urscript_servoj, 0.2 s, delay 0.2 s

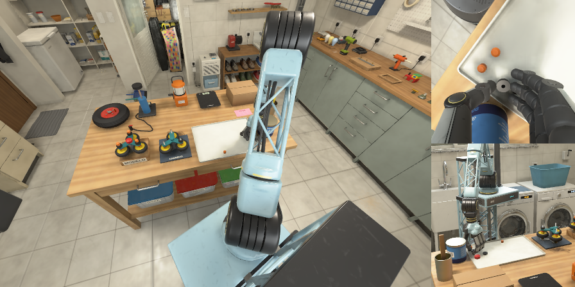R joints 46 40 -2 110 3 31 -71, 477 -462 908, 0 0 -100, 94 34 0, 28, tips 0 -26 176, 30 24 178, 0 25 178, -30 23 178. Torso joints 563. Camera 4 159 1711, 54 -37 -76, -56 -83 0
servoj([0.8078, 0.6913, -0.0392, 1.9193, 0.0579, 0.5330, -1.2368])
rq_move(208)
set_thumb([0.000, -0.026, 0.176])
set_index([0.030, 0.024, 0.178])
set_middle([0.000, 0.025, 0.178])
set_ring([-0.030, 0.023, 0.178])
set_torso([0.563])

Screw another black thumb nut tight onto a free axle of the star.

servoj([0.8090, 0.6919, -0.0381, 1.9191, 0.0586, 0.5325, -1.2379])
rq_move(238)
set_thumb([0.000, -0.012, 0.171])
set_index([0.030, 0.017, 0.176])
set_middle([0.000, 0.017, 0.176])
set_ring([-0.030, 0.015, 0.176])
